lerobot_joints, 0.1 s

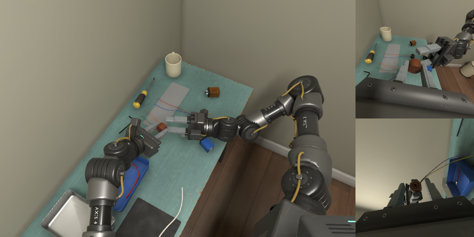R joints 54 81 -92 132 39 -14 -26, 524 -331 220, 89 44 8, 4 10 -99, 51. L joints 87 -12 -78 57 -41 21 -114, 538 -297 229, -13 -89 -44, -99 16 -2, 31. Torso joints 663. Camera 256 94 1033, 26 -48 -84, -88 -48 0
{"right_j1.pos": 54.2, "right_j2.pos": 81.0, "right_j3.pos": -91.7, "right_j4.pos": 131.5, "right_j5.pos": 38.6, "right_j6.pos": -13.5, "right_j7.pos": -25.9, "right_grip.pos": 46, "left_j1.pos": 86.7, "left_j2.pos": -11.9, "left_j3.pos": -78.5, "left_j4.pos": 57.0, "left_j5.pos": -41.4, "left_j6.pos": 21.3, "left_j7.pos": -113.9, "left_grip.pos": 28, "t1.pos": 662.9}

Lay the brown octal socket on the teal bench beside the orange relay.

{"right_j1.pos": 54.7, "right_j2.pos": 78.4, "right_j3.pos": -90.8, "right_j4.pos": 131.9, "right_j5.pos": 37.8, "right_j6.pos": -16.6, "right_j7.pos": -26.8, "right_grip.pos": 46, "left_j1.pos": 86.7, "left_j2.pos": -11.9, "left_j3.pos": -78.5, "left_j4.pos": 57.0, "left_j5.pos": -41.4, "left_j6.pos": 21.3, "left_j7.pos": -113.8, "left_grip.pos": 0, "t1.pos": 662.9}
